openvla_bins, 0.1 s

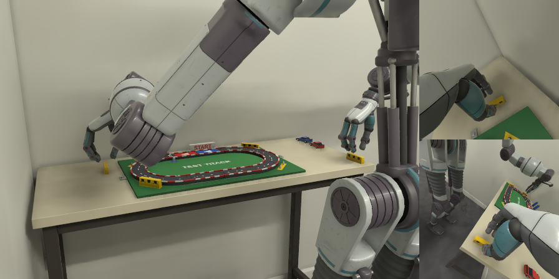R 524 23 1366, 1 97 25, -90 12 -42, 30, tips 21 33 153, 30 83 155, 6 83 155. L -353 52 1298, 2 97 25, 95 -10 31, 30, tips 22 -32 153, 30 -83 155, 6 -83 154. Base. Camera 418, -1 -97 -25

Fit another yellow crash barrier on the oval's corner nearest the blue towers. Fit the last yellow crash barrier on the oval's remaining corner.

128 131 129 128 128 128 66 128 128 128 128 128 128 128 128 128 128 130 128 128 128 128 65 128 128 128 128 128 128 128 128 128 128 128 128
